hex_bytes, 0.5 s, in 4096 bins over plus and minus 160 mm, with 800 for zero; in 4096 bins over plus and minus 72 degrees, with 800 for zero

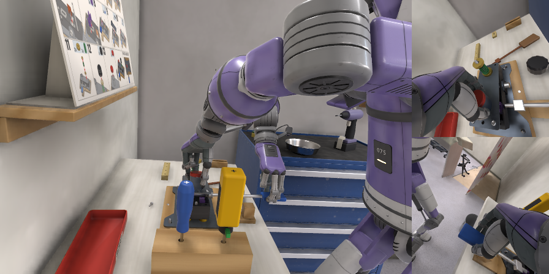R 205 320 636, -2 100 0, 8 0 -100, 29, tips 15 23 124, 23 68 126, 7 68 125, -10 42 56. L 2 291 628, 2 99 -17, 53 -15 -83, 30, tips 16 -22 125, 24 -67 126, 6 -68 125, -10 -43 56. Base. Camera 403, 2 26 96, 100 -9 0

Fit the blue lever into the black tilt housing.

5698008148007FB7FDD8A800800800800800800800800800800800800800800800800800800D76800800800800800800800800800800800800800800800
